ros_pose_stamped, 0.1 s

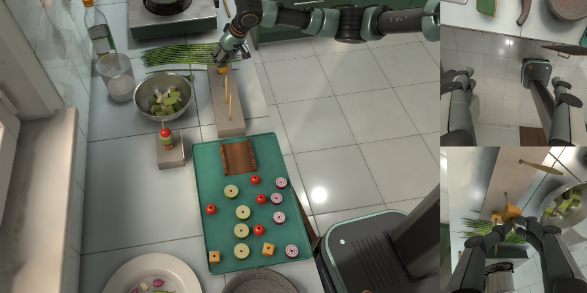R 553 -609 169, 29 -25 -93, 89 42 16, 4, tips 0 -11 145, 12 10 147, -12 10 147. L 411 362 278, 0 0 -100, 0 -100 0, 126, tips 0 75 145, 12 -74 147, -12 -74 147. Base. Camera 768 300 1014, -12 -55 -82, -97 25 -3
right_pose: {position: {x: 0.5535, y: -0.6093, z: 0.1688}, orientation: {x: 0.538, y: 0.820, z: -0.025, w: 0.192}}
right_gripper: {position: 0.0039}
right_thumb: {thumb_x: 0.0000, thumb_y: -0.0107, thumb_z: 0.1450}
right_index: {index_x: 0.0115, index_y: 0.0103, index_z: 0.1468}
right_middle: {middle_x: -0.0115, middle_y: 0.0103, middle_z: 0.1465}
left_pose: {position: {x: 0.4107, y: 0.3620, z: 0.2779}, orientation: {x: 1.000, y: 0.000, z: -0.001, w: 0.000}}
left_gripper: {position: 0.1261}
left_thumb: {thumb_x: 0.0000, thumb_y: 0.0751, thumb_z: 0.1454}
left_index: {index_x: 0.0115, index_y: -0.0741, index_z: 0.1465}
left_middle: {middle_x: -0.0115, middle_y: -0.0741, middle_z: 0.1465}
base: {forward: 0.0000, left: 0.0000, turn_left: 0.000}

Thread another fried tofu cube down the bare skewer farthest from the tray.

right_pose: {position: {x: 0.5538, y: -0.6096, z: 0.1335}, orientation: {x: 0.536, y: 0.822, z: -0.025, w: 0.191}}
right_gripper: {position: 0.0046}
right_thumb: {thumb_x: 0.0000, thumb_y: -0.0119, thumb_z: 0.1460}
right_index: {index_x: 0.0115, index_y: 0.0106, index_z: 0.1463}
right_middle: {middle_x: -0.0115, middle_y: 0.0103, middle_z: 0.1464}
left_pose: {position: {x: 0.4111, y: 0.3616, z: 0.2780}, orientation: {x: 1.000, y: 0.000, z: -0.001, w: 0.001}}
base: {forward: -0.0001, left: -0.0001, turn_left: 0.000}
